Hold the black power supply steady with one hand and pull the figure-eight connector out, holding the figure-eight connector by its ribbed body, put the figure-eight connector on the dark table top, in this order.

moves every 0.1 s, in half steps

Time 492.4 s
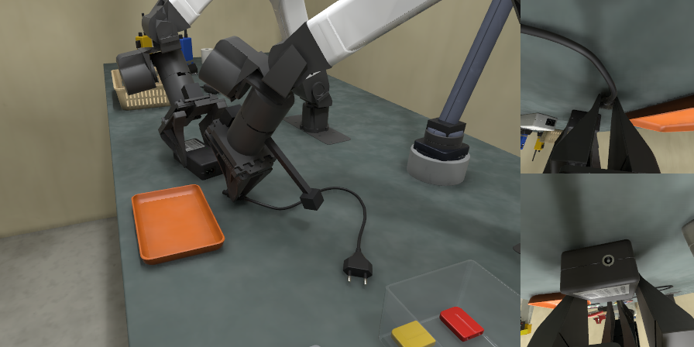C528 R470581416533579449578507562055 L490579387457580542427498431016

R480480542498536498500
R467476546496540499500
R462474539493540503500
R461476535491542505500
R463480535490540503500
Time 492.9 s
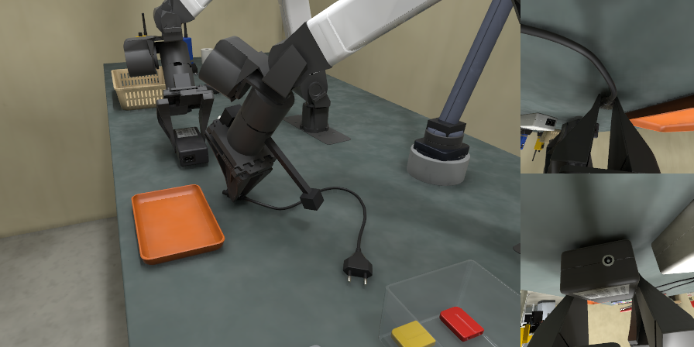C528 R463579428514579440594507532055 L490579387457580542427498431016

R462484537490540503500
R460486541489540504500
R462490537491538505500
R465492533491536505500
R470496526491532505500
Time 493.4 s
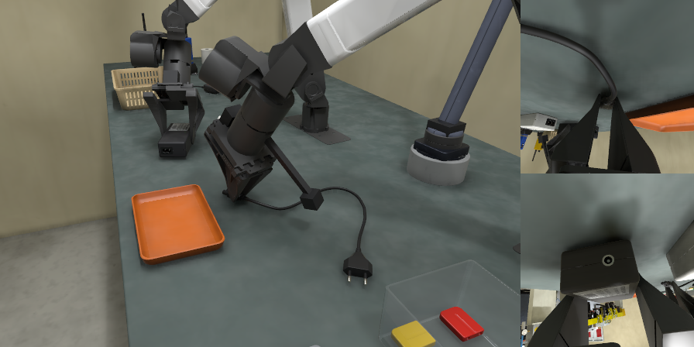C528 R456579438496577437600508503055 L490579387457580542427498431016

R475498521491528505500
R480500509491520505500
R487506504493516503500
hold
hold
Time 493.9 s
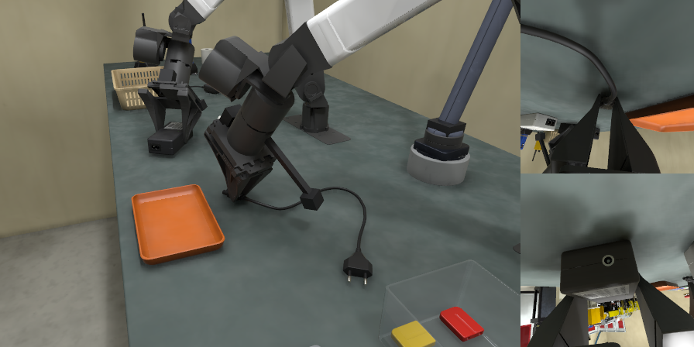C528 R451580442483575436598510486055 L490579387457580542427498431016

R502510500
hold
R502508500498500500520 L511524494495500495526
hold
hold
hold
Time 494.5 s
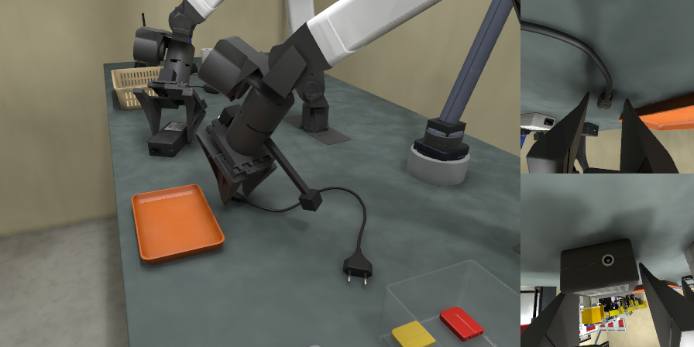C528 R451580442483575436598510486075 L489579386456580542428497431042

R502506500 L517524494
R501484504496500501500 L519506493497500495500
R502456512492500503500 L524484491498502498500
R504428531481498503500 L528458486507502505500
R501414547473496506500 L527436484518502517500
R504424557473498506500 L528428474525502524500
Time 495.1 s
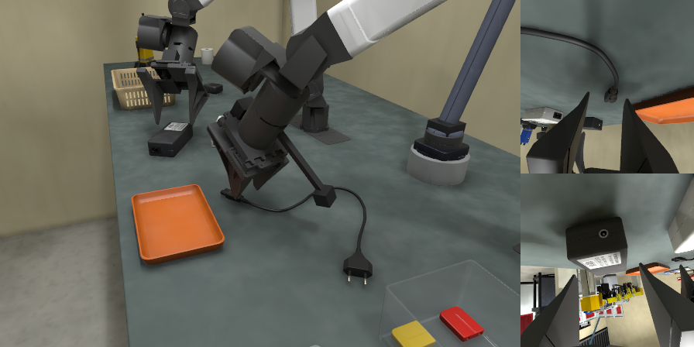C528 R453571446484569430599509486075 L493575384456578544427498431042

R507444552479498507500 L529434466526502526500
R506470531487498504500 L529454466521500521500
L530472472516500516500
L520486485511502510500
R498498502
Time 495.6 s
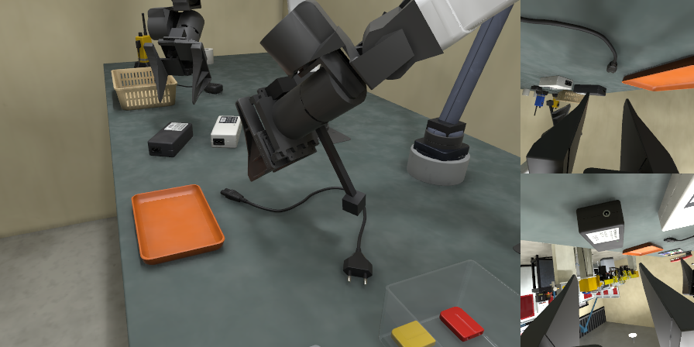C528 R454562454483559421598510486075 L500563377443559557428497431042

hold
hold
hold
hold
hold
